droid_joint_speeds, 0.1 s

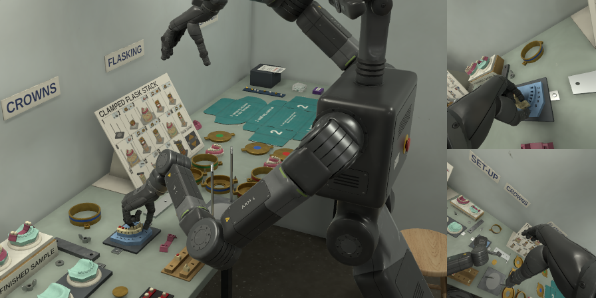R joints 128 4 -83 79 -91 98 -105, 431 73 510, 0 0 -100, 100 0 0, 96, tips 15 -12 123, 21 106 124, 4 106 125, -13 107 122, -28 104 102. L joints 40 22 -47 91 9 -89 64, 542 163 44, -1 1 -100, -92 -40 0, 11, tips 15 -28 124, 15 -65 126, 6 -43 72, -10 -40 65, -22 -40 58. Torso joints 383. Base. Camera -288 1313 944, 40 -81 -43, -90 -44 0

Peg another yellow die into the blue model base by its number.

[0.00, 0.00, 0.00, 0.00, 0.00, 0.00, 0.00, 0.00, 0.000, 0.000, 0.000, 0.000, 0.000, 0.000, 0.000, 0.000, 0.000, 0.000, 0.000, 0.000, 0.000, 0.000, 0.000, 0.04, 0.04, 0.05, 0.17, 0.05, -0.17, -0.04, 0.89, 0.000, 0.000, 0.000, 0.000, 0.000, 0.000, 0.000, 0.000, 0.000, 0.000, 0.000, 0.000, 0.000, 0.000, 0.000, 0.000, 0.000, 0.000, 0.00]
